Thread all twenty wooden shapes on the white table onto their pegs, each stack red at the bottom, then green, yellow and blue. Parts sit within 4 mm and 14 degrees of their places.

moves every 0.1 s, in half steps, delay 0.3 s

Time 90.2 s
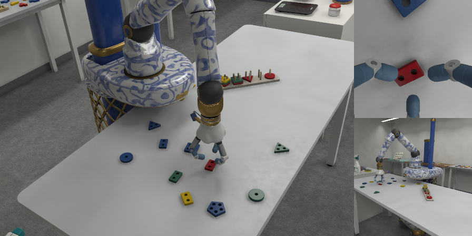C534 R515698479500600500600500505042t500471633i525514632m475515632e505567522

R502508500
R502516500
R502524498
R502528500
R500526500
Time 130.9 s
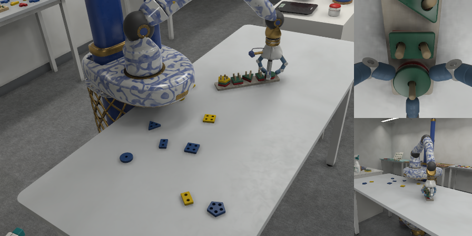C534 R590699614500600500535500594046t500468632i527515632m473515632e530584601

R500460498t500502499
R500450498t500504498i497498498m503499498
R495454491t500502499i499500499m501500499
R483474474
R472492451500502500500t500504498i495497497m505497497
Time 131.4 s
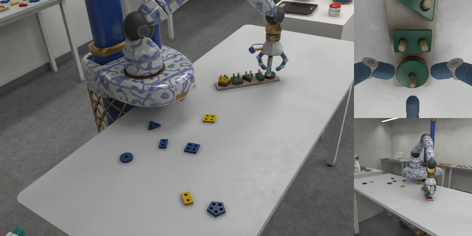C534 R590694614500600500535500594049t500468633i528516634m472516634e528581600

R459498429500504500500t500502500i498499500m502499500
R449498414500504502500t500501500i496498498m504498498e484460466
R444498406498504502500i501501501m499501501e483462462
R444500406498506500500e484464456
R444500406500508500500e486466451
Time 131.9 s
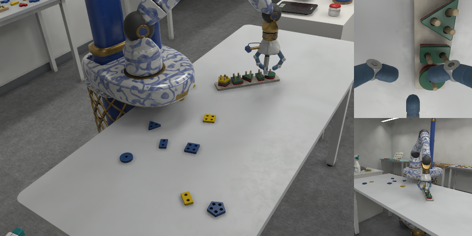C534 R583689602500600501537499593040t500472632i524514632m476514632e525571595

R444498404500508502500
R444498404498508502500
R444498406498508500500
R444498406498508500500
R446500406500508502500
